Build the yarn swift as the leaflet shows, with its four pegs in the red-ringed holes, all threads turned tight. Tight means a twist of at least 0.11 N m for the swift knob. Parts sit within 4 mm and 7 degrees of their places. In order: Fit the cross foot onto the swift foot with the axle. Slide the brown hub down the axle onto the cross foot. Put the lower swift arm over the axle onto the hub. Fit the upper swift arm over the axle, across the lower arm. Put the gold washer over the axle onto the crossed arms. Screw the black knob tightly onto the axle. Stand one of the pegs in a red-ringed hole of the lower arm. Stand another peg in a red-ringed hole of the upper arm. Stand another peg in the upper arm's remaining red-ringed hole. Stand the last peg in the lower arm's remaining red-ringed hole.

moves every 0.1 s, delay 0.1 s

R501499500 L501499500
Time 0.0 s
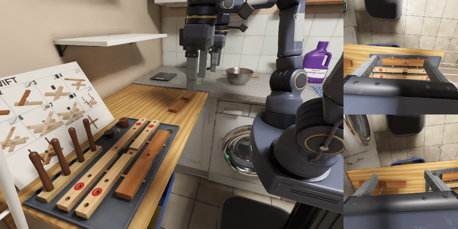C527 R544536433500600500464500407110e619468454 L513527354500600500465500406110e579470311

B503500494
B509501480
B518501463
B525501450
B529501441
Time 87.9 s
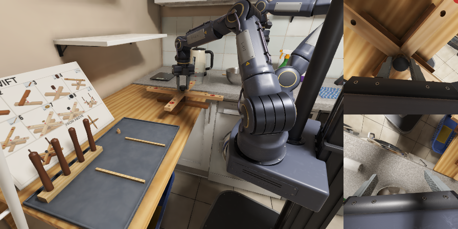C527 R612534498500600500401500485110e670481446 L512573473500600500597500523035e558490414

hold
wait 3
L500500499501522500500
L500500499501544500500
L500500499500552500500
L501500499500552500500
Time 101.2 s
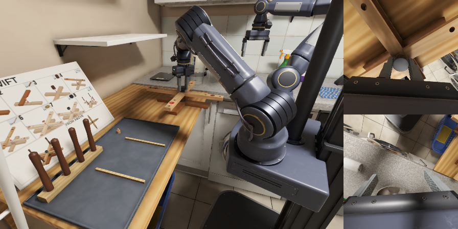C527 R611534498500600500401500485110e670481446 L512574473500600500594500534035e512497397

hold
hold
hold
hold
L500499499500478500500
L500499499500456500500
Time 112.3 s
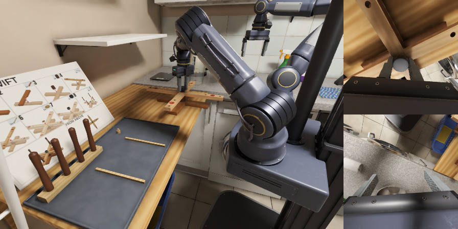C527 R612534498500600500401500485110e670481446 L512574474500600500585500553035e514496397

L500499498500508501500
hold
hold
L500499498500501500510
hold
hold
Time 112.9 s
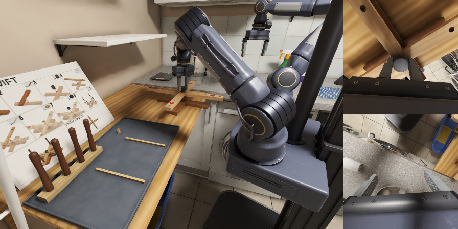C527 R612534498500600500401500485110e670481446 L512574474500600500587500549035e513497397

hold
hold
hold
L500498499
L500488499
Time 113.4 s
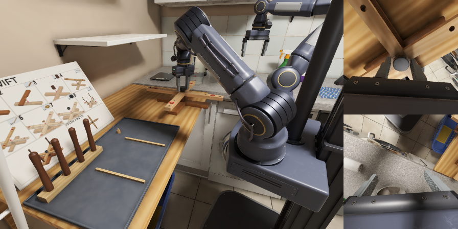C527 R612534498500600500401500485110e670481446 L512574473500600500587500549045e513497397

L499476497500499500500
L496464493500497500500
L491455489500492500489
L486452483499481498500
L481457477497470497500
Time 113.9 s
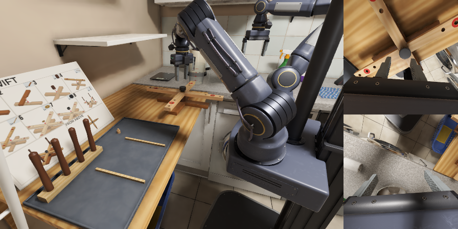C527 R612534498500600500401500485110e670481446 L509554469501600500579500561035e516490391

L476461471497462497500
L474467467497458496500
L472472463498456495500
L471477461498456495500
L469482459499455494500
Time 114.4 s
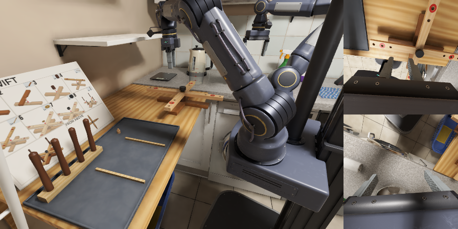C527 R611534498500600500401500485110e670481446 L494537451510599499512499599034e516484378

L469487459500456494500
L469492458501456495500
L470495458502456496500
L470497458503456496500
L469499457503455496500
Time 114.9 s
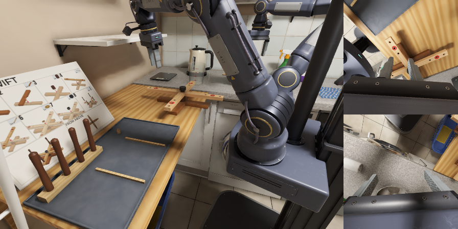C527 R611534498500600500401500485110e670481446 L477533429515598514434499575034e518479359

L468502456504456496500
L468505456505456497500
L469507455505455499500
L470508455505456499500
L471510456505457500500
